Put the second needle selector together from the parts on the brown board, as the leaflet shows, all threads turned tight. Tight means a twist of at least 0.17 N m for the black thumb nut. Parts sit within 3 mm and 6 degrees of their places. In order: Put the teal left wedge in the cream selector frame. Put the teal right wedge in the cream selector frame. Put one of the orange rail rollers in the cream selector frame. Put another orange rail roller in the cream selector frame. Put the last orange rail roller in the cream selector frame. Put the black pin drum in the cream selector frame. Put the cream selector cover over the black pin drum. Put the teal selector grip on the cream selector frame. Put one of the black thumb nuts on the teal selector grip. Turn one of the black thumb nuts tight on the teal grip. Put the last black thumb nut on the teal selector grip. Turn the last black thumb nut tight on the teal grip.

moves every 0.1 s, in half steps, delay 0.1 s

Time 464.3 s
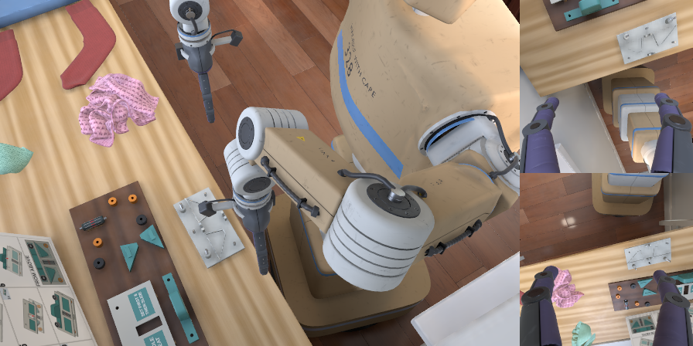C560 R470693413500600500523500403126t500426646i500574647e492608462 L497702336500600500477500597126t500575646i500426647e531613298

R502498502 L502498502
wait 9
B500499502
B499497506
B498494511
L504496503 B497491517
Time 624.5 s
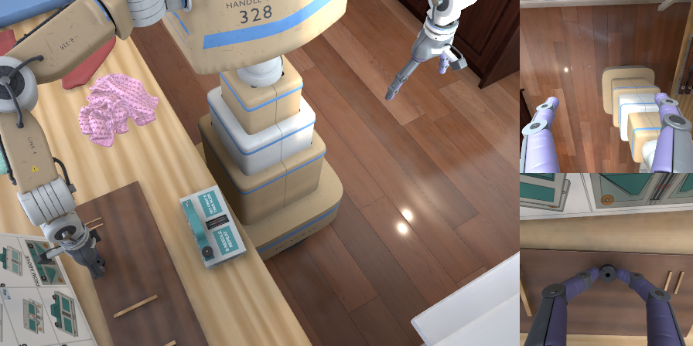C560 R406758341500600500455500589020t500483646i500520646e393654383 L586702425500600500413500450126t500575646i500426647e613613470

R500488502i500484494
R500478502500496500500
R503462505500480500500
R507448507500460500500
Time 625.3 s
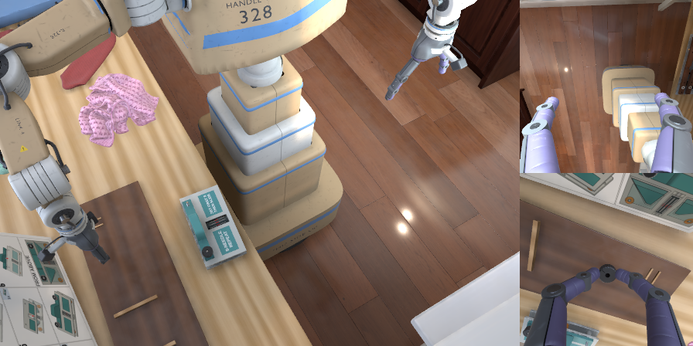C560 R410744344500600500423500564019t500484646i500519646e388651387 L586702425500600500413500450126t500575646i500426647e613613470

R560480547502426500500
R562490549500426500500
R562494551500426500500
R560494551502428500500
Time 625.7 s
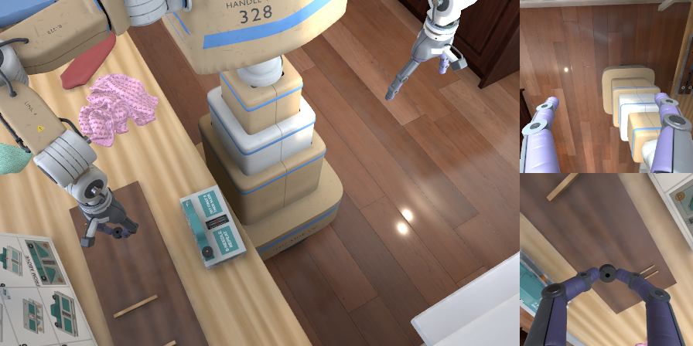C560 R422740353500600499401500512019t500484646i500519646e387650388 L587702425500600500413500450126t500575646i500426647e613613470

R562494551502426498500
R562492549502428498500
R562492549502428498500
R564494551502426500500e541486463
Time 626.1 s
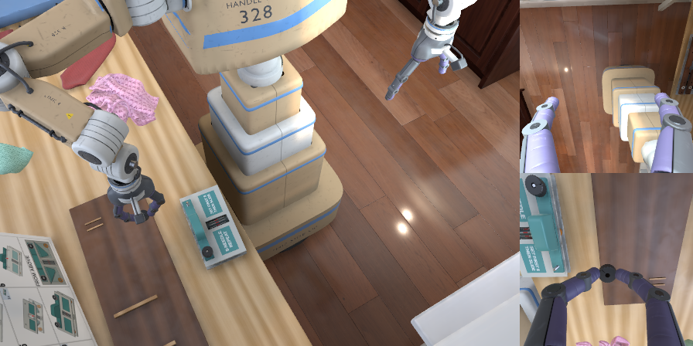C560 R437739365500600500412499452019t500484646i500519646e393649382 L586702425500600500413500450126t500575646i500426647e613613470

R562500549500428500500e548486460
R556506546500430498500e551492465
R547520539502436498500
R533528527502448500500
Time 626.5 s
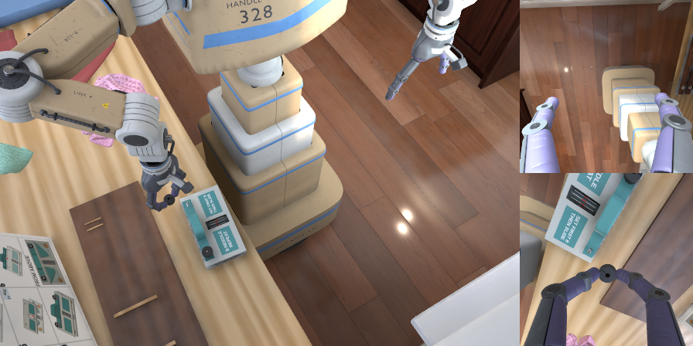C560 R450740375500600500450500413019t500484646i500519646e404647374 L587702425500600500413500450126t500575646i500426647e613613469

R516526514500468498500
R505518507500484498500
R499508504500494500500
hold
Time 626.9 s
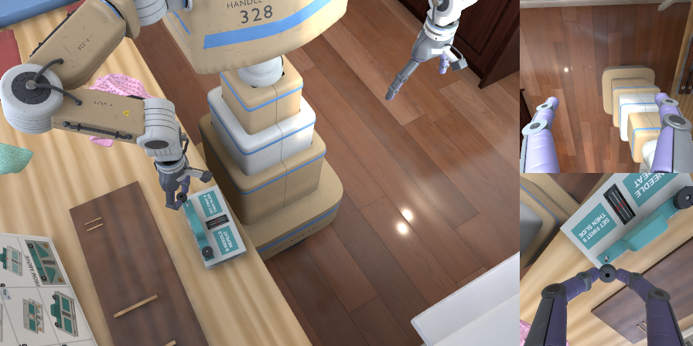C560 R453746377500600500470500404019t500484646i500519646e408650372 L586702425500600500413500450126t500575646i500426647e613613470

hold
hold
R506504503498500498500
R510508501
R510508501
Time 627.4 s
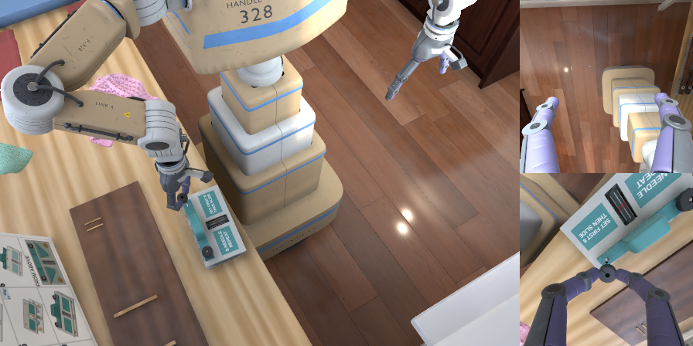C560 R454747377500600500471500404019t500484646i500519646e409650372 L586702425500600500413500450126t500575646i500426647e613613470

R510506501
R506508503
R502508502
R500508502
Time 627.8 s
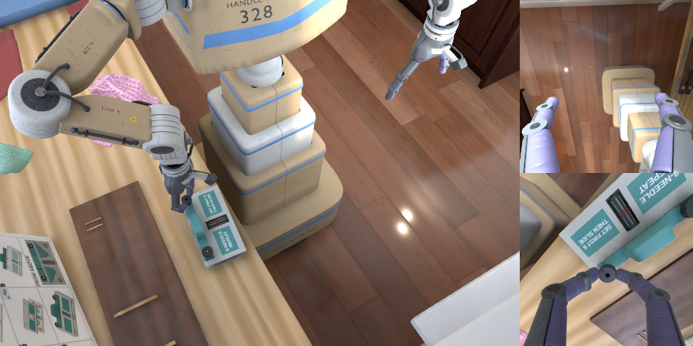C560 R455749377500600500471500404019t500484646i500519646e410652371 L587702425500600500413500450126t500575646i500426647e613613470

R500508502
R499506504
R499504504
hold
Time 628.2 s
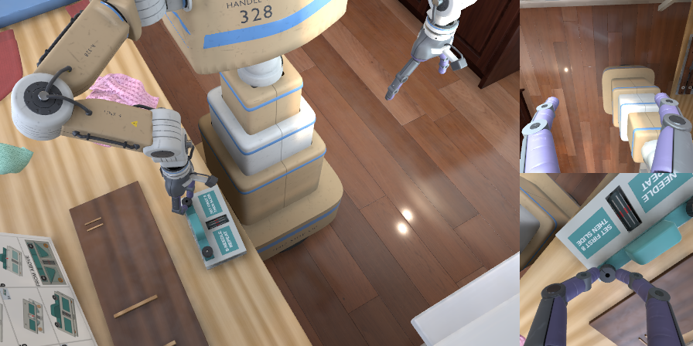C560 R455752377500600500471500404019t500484646i500519646e410653371 L586702425500600500413500450126t500575646i500426647e613613470

R500500502
hold
hold
R500498502500546500500
R500498502502590500500
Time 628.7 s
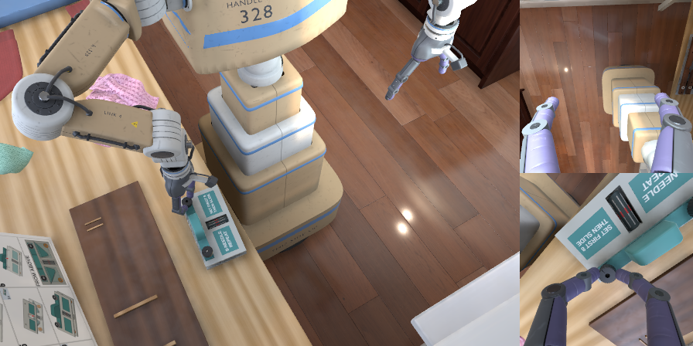C560 R455752377500600500459500409019t500484646i500519646e410653371 L587702425500600500413500450126t500575646i500426647e613613470

R500500502502608500500e506502499
R500500502500610500500
R499498504500610500500
R497498504500608500500
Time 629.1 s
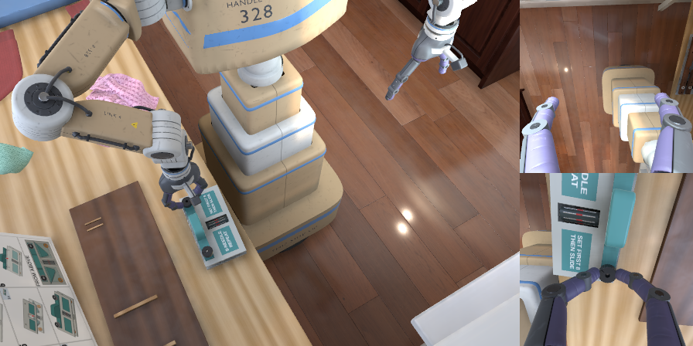C560 R455752377500600500405500468019t500484646i500519646e410654371 L587702425500600500413500450126t500575646i500426647e613613470

R497500504500608500500
R497500504502608500500e504498499
R499498504502610500500
R499498504500608502500
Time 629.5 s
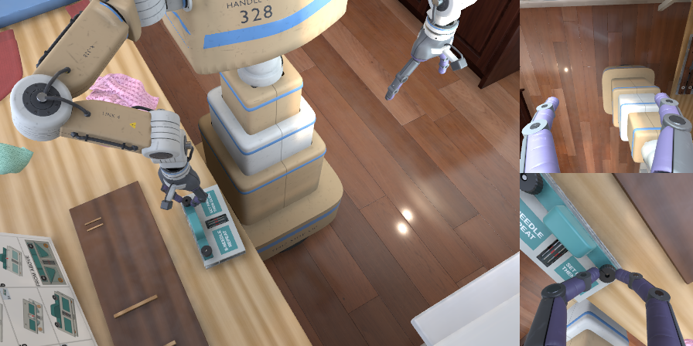C560 R455752377501600500411500546019t500483646i500519646e409654371 L587702425500600500413500450126t500575646i500426647e613613470

R499498504500608500500
R499498504500608500500
R499498504500608500500
R502498502500606500500
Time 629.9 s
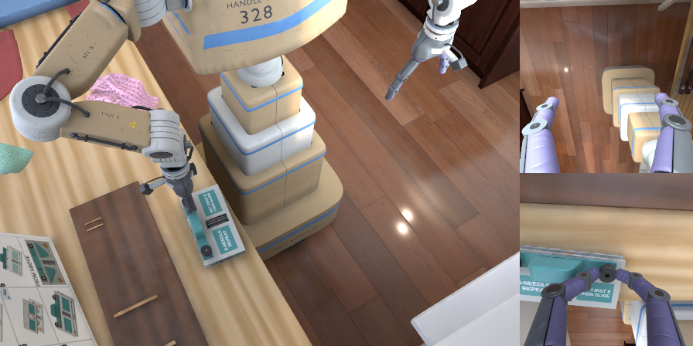C560 R455752377500600500463500593019t500483646i500519646e409655372 L586702425500600500413500450126t500575646i500426647e613613470

R502498502502608500500e508498497
R502498502502608500500
R502498502500608500500
R502498502500610500500
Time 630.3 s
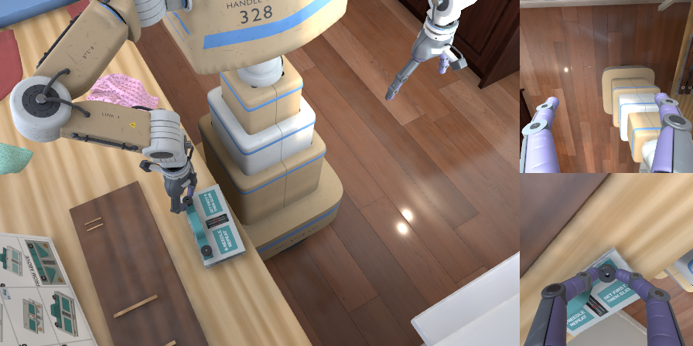C560 R455752378500600500542500591019t500483646i500519646e409655372 L586702425500600500413500450126t500575646i500426647e613613470

R502498502500608500500
R502498502500610500500
R502498502500606500500e506496497
R502498502500608500500
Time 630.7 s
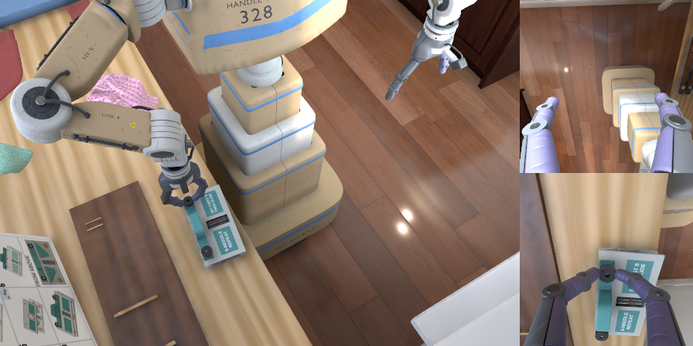C560 R455752378500600500595500531019t500483646i500519646e409657372 L586702425500600500413500450126t500575646i500426647e613613470

R502498500500608500500
R500498500500602500500
R500498502500562500500
R500498502500522500500
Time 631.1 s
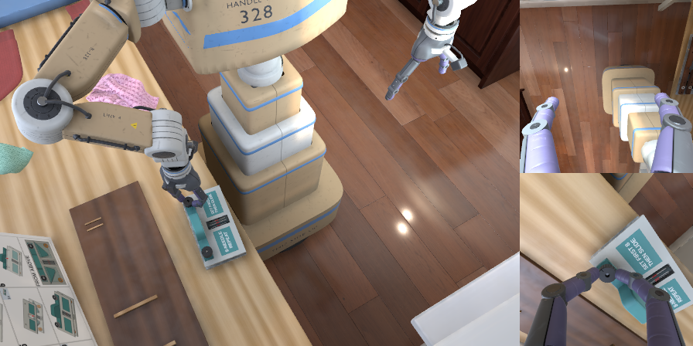C560 R455752377500600500591500459019t500483646i500519646e409657372 L587702425500600500413500450126t500575646i500426647e613613470

hold
hold
R500496502t500508497i500488496
R500494502500492500500t500503499i500496499
R500486502500454500500t500499500i500501500
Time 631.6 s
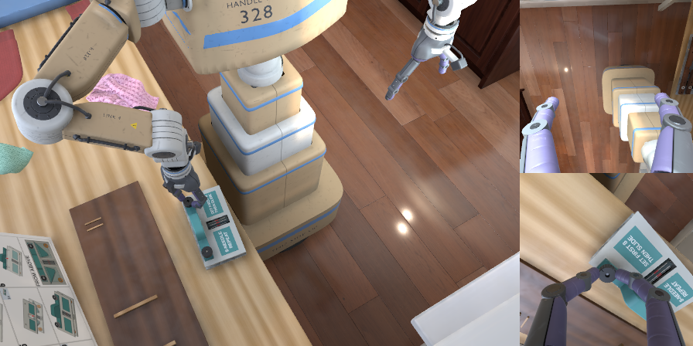C560 R455752377500600500589500455019t500483646i500519646e409657372 L587702425500600500413500450126t500575646i500426647e613613470

R500480502500414500500t500497500i500503500
R500484502500394500500t500497500e502488498
R499494504500390500500t500495500e505488497
R502496502500390500500
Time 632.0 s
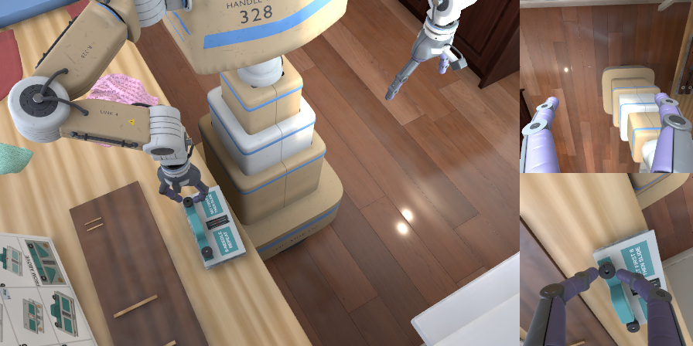C560 R455749377500600500600500506024t500481646i500521646e408655372 L586702425500600500413500450126t500575646i500426647e613613470

R502496502500392500500
R500498502498390500500
R500498502498390500500
R500496502500390500500
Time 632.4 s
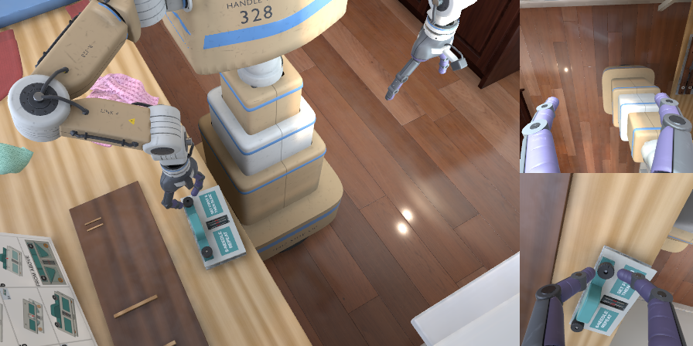C560 R455749377500600500563500577029t500477646i500522646e409655372 L587702425500600500413500450126t500575646i500426647e613613470

R500496502500394500500e504496499
R500498502498394500500
R500498502498390500500
R499498504500392500500e505492497
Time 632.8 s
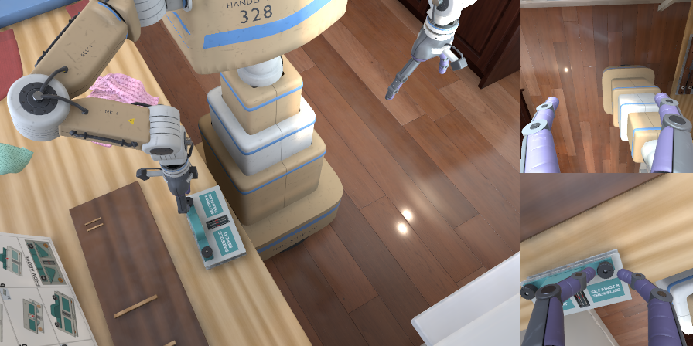C560 R455749377500600500476500597029t500477646i500522646e409654372 L587702425500600500413500450126t500575646i500426647e613613470

R500496502500392500500
R502496502500392500500
R500496502500390500500
R500498502498390500500
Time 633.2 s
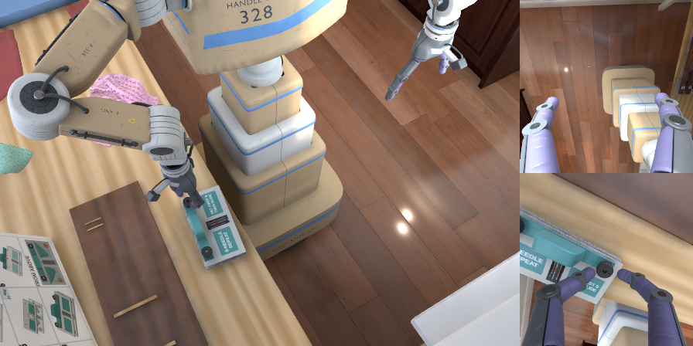C560 R455749377500600501412500548029t500477646i500522646e409653371 L586702425500600500413500450126t500575646i500426647e613613470

R500498502498392500500
R500498502500390500500e505492497
R500496502500390500500
R502496502500392500500
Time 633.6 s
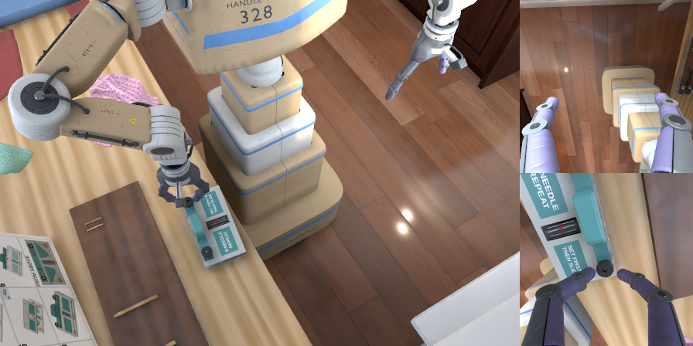C560 R455749377500600500402500479029t500477646i500522646e409653371 L586702425500600500413500450126t500575646i500426647e613613470

R502498502500392500500
R500506502500392500500
R500512502500398500500e505504497
R500508502500434500500e505500497
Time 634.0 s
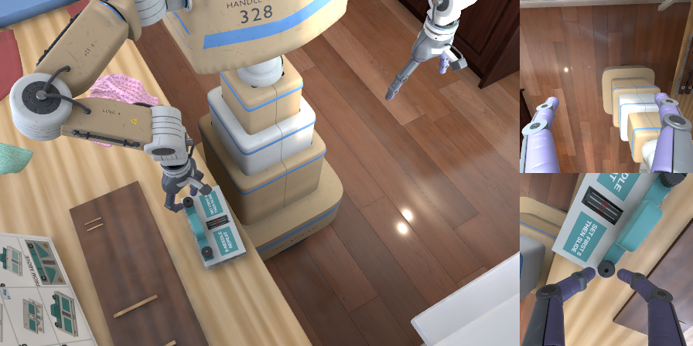C560 R455751377499600500456500410029t500477646i500522646e410653371 L586702425500600500413500450126t500575646i500426647e613613470

Re502500498
hold
hold
R502498502t500505500i500496500
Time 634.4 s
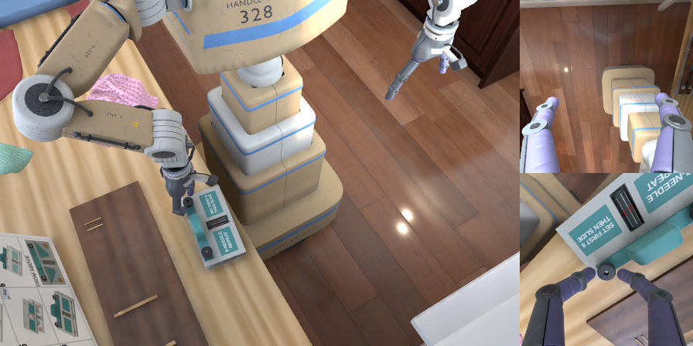C560 R455751377499600500474500403029t500477646i500522646e411653371 L586702425500600500413500450126t500575646i500426647e613613470

R504498503
Rt500505500
R502496502500508500500t500505500i500499500
R502496502500546500500t500503499i500496499
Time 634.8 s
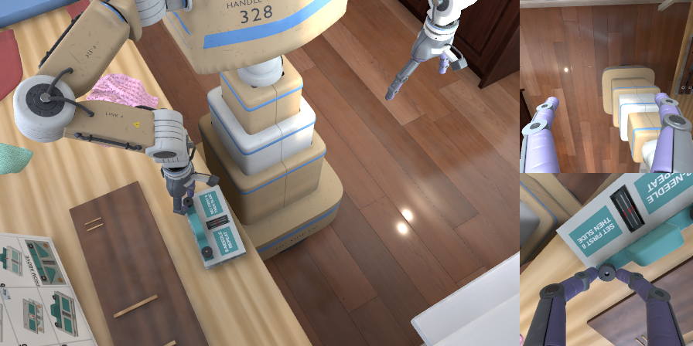C560 R455751377499600500472500404022t500482647i500520647e411654370 L586702425500600500413500450126t500575646i500426647e613613470

R500498502500586500500t500506497i500490496
R500498500498604500500t500509496i500485495e500502500
R500496502498608500500
R500496502500608500500t500510497
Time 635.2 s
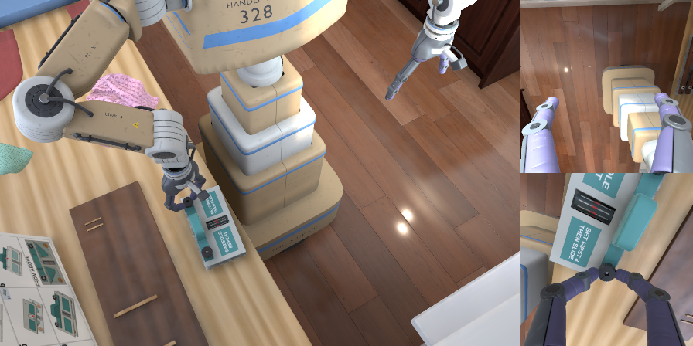C560 R455752377500600500416500446019t500482646i500518646e410654371 L587702425500600500413500450126t500575646i500426647e613613470

R500496502500610500500e500502500
R502496502500610500500t500510496
R501496504500610500500
R499496504500606500500e502502500
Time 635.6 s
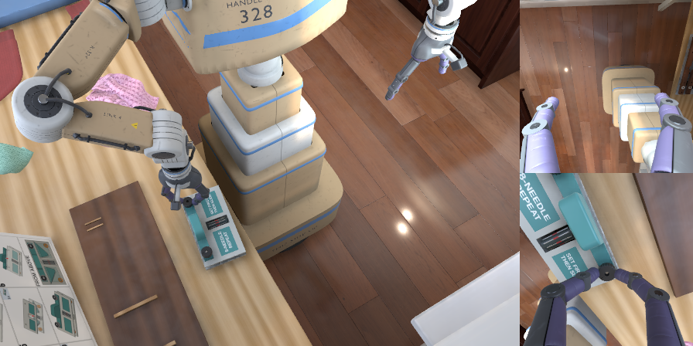C560 R456752377500600500403500526019t500483646i500518646e410655371 L586702425500600500413500450126t500575646i500426647e613613470

R500496502500606500500
R500496502500608500500
R502496502500612500500e504500499
R502496502500610502500
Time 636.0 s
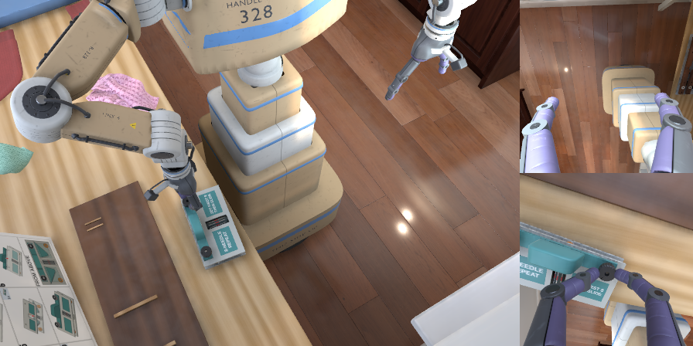C560 R455752377501600500453500588019t500483646i500518646e409655371 L586702425500600500413500450126t500575646i500426647e613613470

R502496502500608502500
R500496502500608500500
R500496502500608500500
R502496502500610500500e502500498
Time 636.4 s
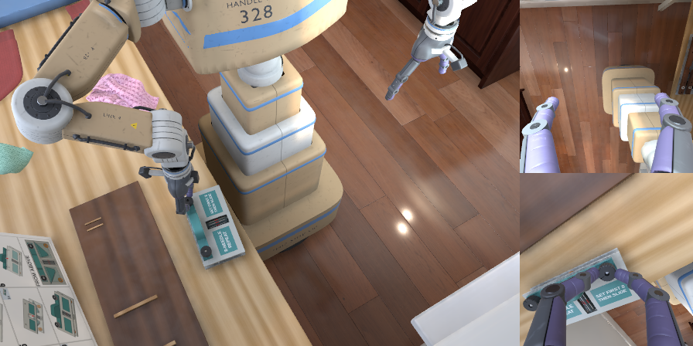C560 R455752377500600500532500595019t500483646i500518646e409657372 L586702425500600500413500450126t500575646i500426647e613613470

R502496502500608500500
R502496502500606500500
R500496502500608500500
R500496502500608500500e504498499
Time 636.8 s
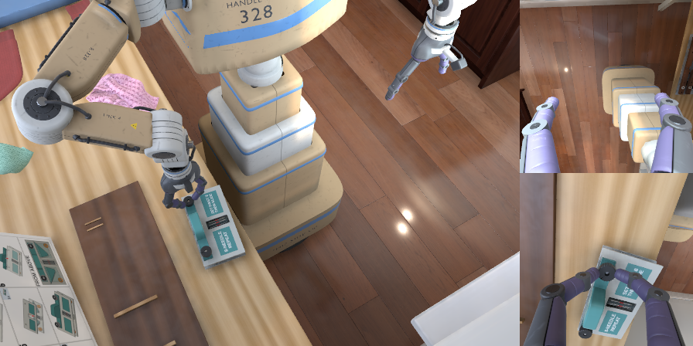C560 R456752377500600500586500551019t500483646i500519646e409657372 L586702425500600500413500450126t500575646i500426647e613613470

R502496502500610500500
R502496502500608500500
R500496502500602500500
R500496502500564500500
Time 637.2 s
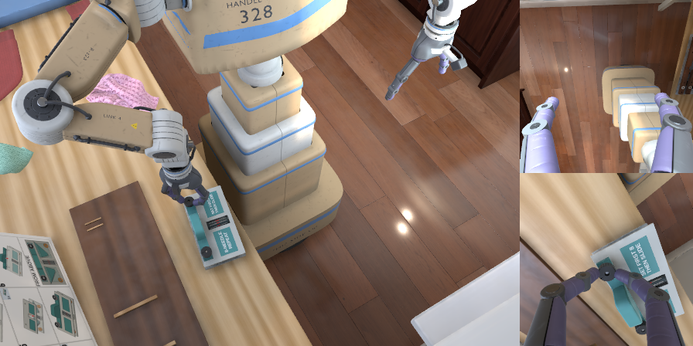C560 R456752377500600500593500464019t500483646i500519646e409658372 L587702425500600500413500450126t500575646i500426647e613613470

R500496502500522500500
R500496502500504500500
hold
Rt500507498i500489497
R502494502t500502499i500496499
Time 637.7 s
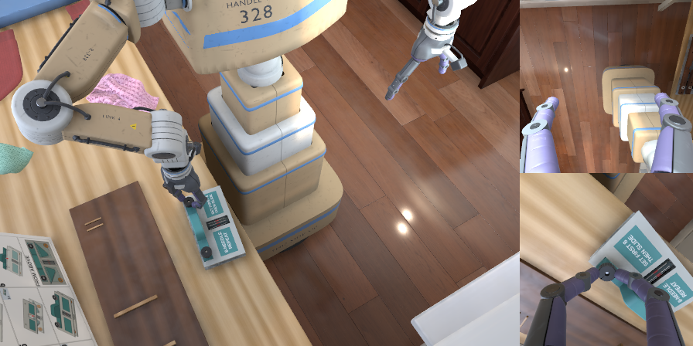C560 R456752377500600500589500455019t500483646i500519646e409658372 L586702425500600500413500450126t500575646i500426647e613613470

R502492502500492500500t500499500i500501500
R502486502500454500500t500497500i500503500
R499482504500414500500i500503500e502488498
R499488504500398500500t500498500e506488497
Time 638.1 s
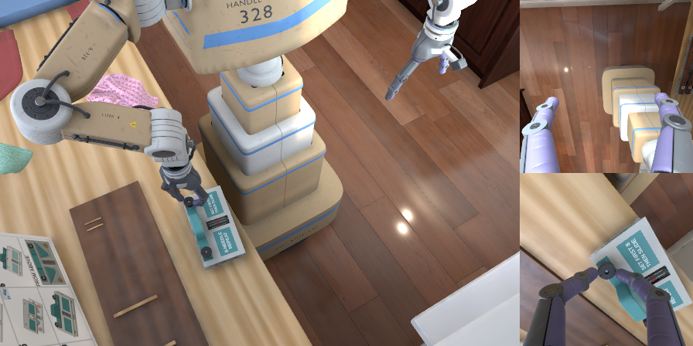C560 R456750377500600500599500487025t500480646i500521647e409656372 L586702425500600500413500450126t500575646i500426647e613613470

R499494504500392500500t500498500e505490497
R500498502498390500500t500498500
R500498502498392500500
R499498504500394500500t500499500
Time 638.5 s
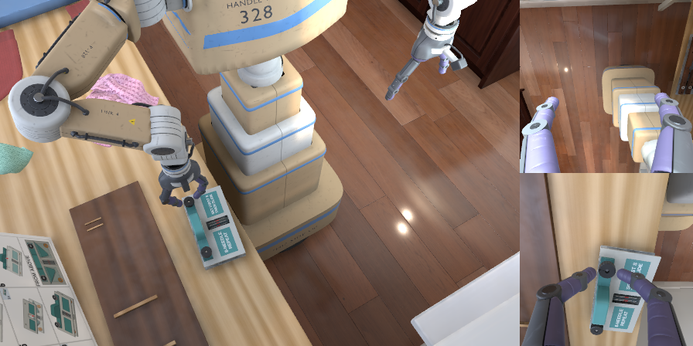C560 R456749377500600500584500554028t500478646i500522647e409655372 L586702425500600500413500450126t500575646i500426647e613613470

R502496502500390500500
R502496502500390500500
R500496502498392500500e508492497
R500498502498390500500
